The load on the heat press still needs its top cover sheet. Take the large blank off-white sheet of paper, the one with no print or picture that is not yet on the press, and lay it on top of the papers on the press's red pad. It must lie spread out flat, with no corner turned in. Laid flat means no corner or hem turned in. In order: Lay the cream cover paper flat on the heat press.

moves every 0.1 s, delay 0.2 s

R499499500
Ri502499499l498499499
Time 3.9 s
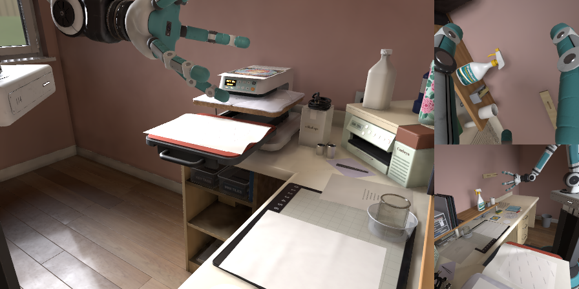C522 R500507366593512464466484407158t500410647i585472647m553573647r447573647l415472647e385418411

Ri510497495l490497495
Ri519494489l481494489
Ri518494489l482494489
Ri516495489l484495489
Ri512496491l488496491
hold
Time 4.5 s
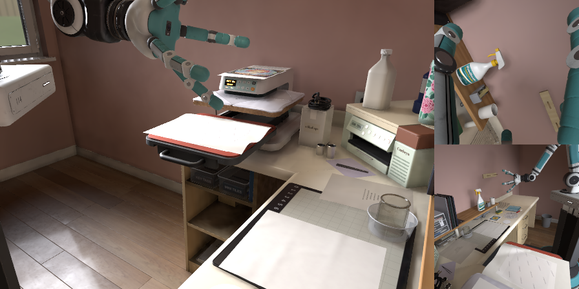C522 R500507366592512464466484407158t500410647i605466635m553573647r447573647l395466635e385418411

hold
R500500499
R502502496498501502500t500504500m498497500r502497500
R505505493496502504500t500507500m496494500r504494500
R509508490494504506500t500510500m494492500r506492500
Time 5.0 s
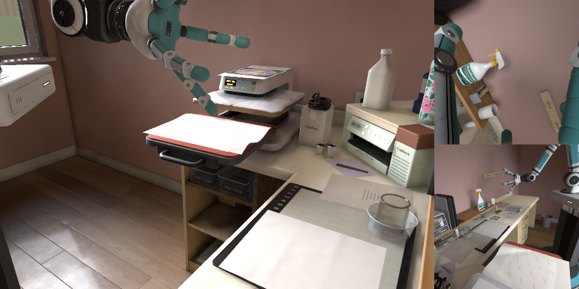C522 R500507366592512464466484407158t500410647i613463629m553573647r447573647l387463629e385418411

R511511488492505507500t500510500m494492500r506492500
R514514487490505509500t500509500m494492500r506492500
R515517486489505512500t500507500m494492500r506492500
R516519486489505513500t500505500m494491500r506491500
R516520488490505514500t500505500m494492500r506492500
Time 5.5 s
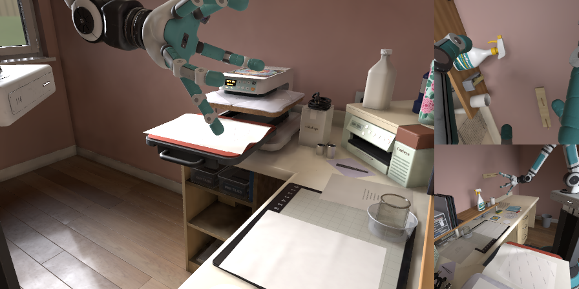C522 R506514360587519455462466414133t500425647i613463629m544560647r456560647l387463629e392420409

R516523491490504515500t500506500m498497500r502497500
R515524493491503515500t500507500m498497500r502497500
R515526495492502516500t500499500m498498500r502498500
R515527497492501517500t500507500i498501502m493490499r507490499l502501502
R514529500493500517500t500499500i500500499m499499500r501499500l500500499
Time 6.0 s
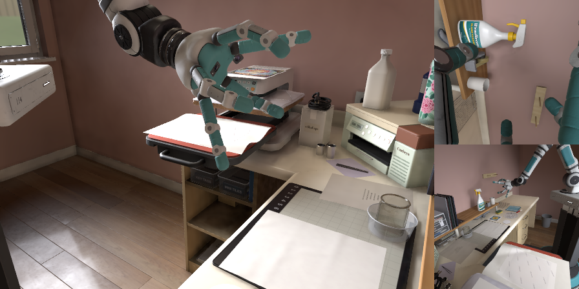C522 R516528354575533443471439426113t500434647i613463629m538552647r462552647l387463629e408427406

R514530504494499517500t500503500i500500499l500500499
R514532506495497517500i501500499m503504500r497504500l499500499
R514533509495496517500
R514534511496495517500
R515534515497494517500
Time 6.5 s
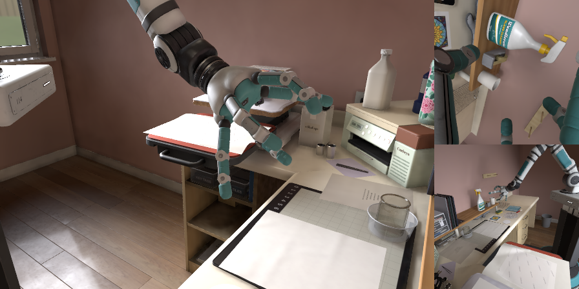C522 R523544355565548441493426433109t500436647i613463629m537550647r463550647l387463629e419434406

R515535518498492517500
R515536520499491516500
R515537523500490515500
R515537525500489515500
R515537528500487514500
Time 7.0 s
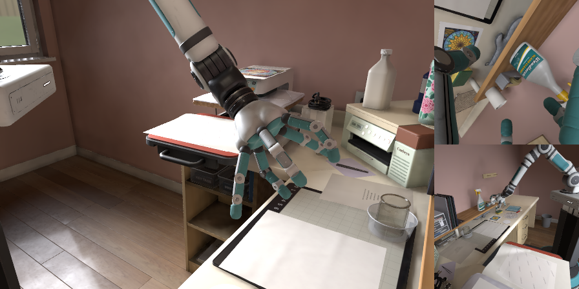C522 R533567366554565447528427438110t500436647i613464629m537551647r463551647l387464629e433448408

R515536530501486512500
R514536531501486511500
R514536531501486509500
R512536527502488507500
R510536522502490506500
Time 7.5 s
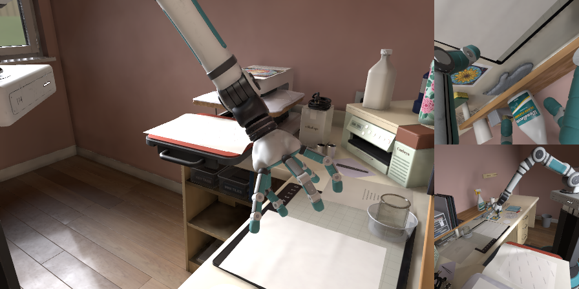C522 R541588383549578461558437448110t500436647i613464629m537551647r463551647l387464629e444462412

R506534516501493504500
R503532510501495502500
R502528506501497501500
R500524503500498501500
R500518502
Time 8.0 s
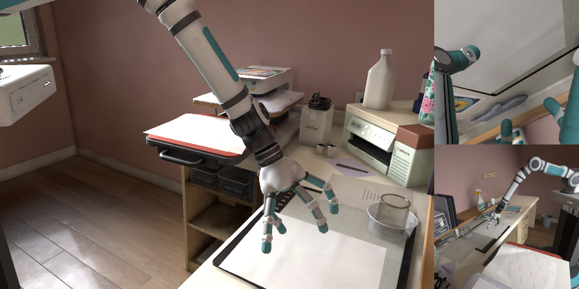C522 R545606391548582468568442454110t500436647i613464629m537551647r463551647l387464629e450476414

R499513501
R499506500
hold
hold
hold
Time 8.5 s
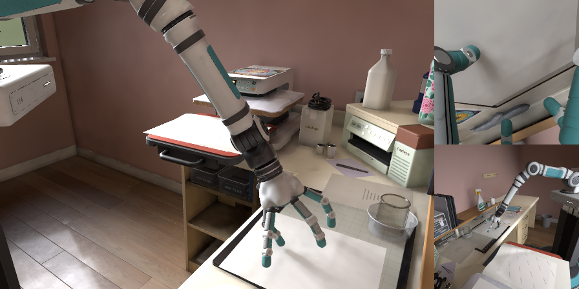C522 R545613392548582468569443455110t500436647i613464629m537551647r463551647l387464629e452481414

hold
hold
R498498499
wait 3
R499501500
R499503500501499499500
R499504501
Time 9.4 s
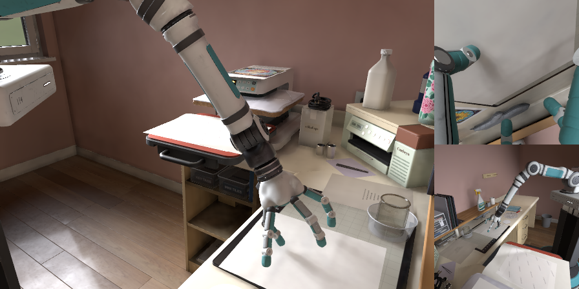C522 R545612391548582468569443455110t500436647i613464629m537551647r463551647l387464629e452481414

R499504500
R499505500500500500500
R499505500
R499499500t500499500
Rt500497500
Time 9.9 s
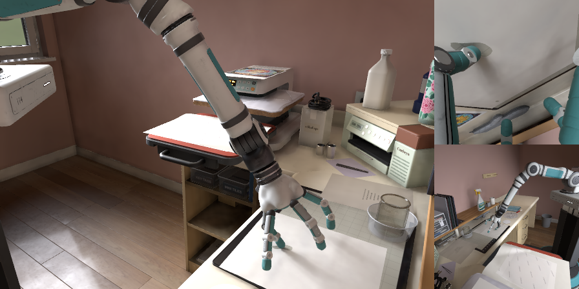C522 R545614392548582469569443455109t500439647i613464629m537551647r463551647l387464629e452482414

hold
hold
hold
hold
R494500503
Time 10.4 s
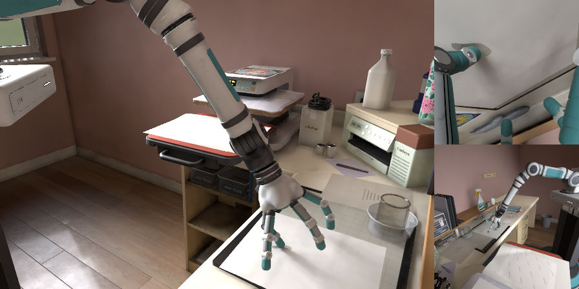C522 R545614392548582469569443455109t500438647i613464629m537551647r463551647l387464629e452482414

R489500506
R485500510500501500500t500498500
R482500512t500497500
R478500514500501500500
R477499514500502500500t500496500
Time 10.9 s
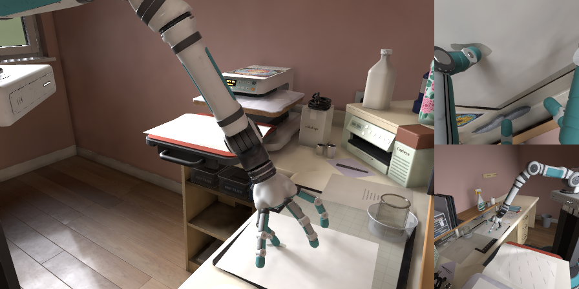C522 R540614395548582469568443455109t500438647i613464629m537551647r463551647l387464629e451479416

R478499514
R480500513
R483500511500501500500
R487499507
R493494503
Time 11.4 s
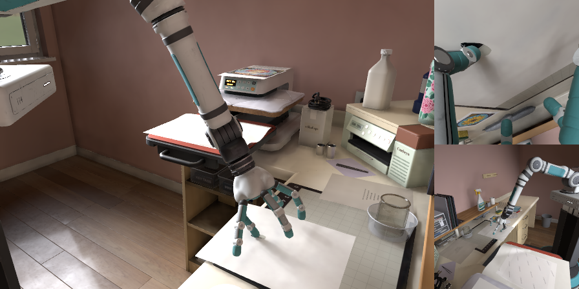C522 R530614403548582468567443453110t500437647i613464629m537551647r463551647l387464629e449474421

R497489501t500497500
R499490500t500501500
hold
R500499499t500502500
hold
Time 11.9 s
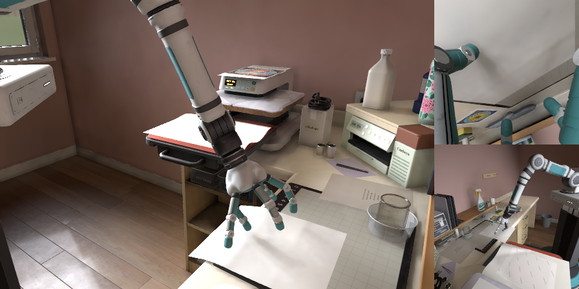C522 R527611404547582468567443453111t500435647i613464629m537551647r463551647l387464629e448470422

hold
hold
hold
R490497505498499498500t500501500m499499500r501499500
R480495512496498496500t500504500m497496500r503496500
R472495518496497494500t500508500m495493500r505493500
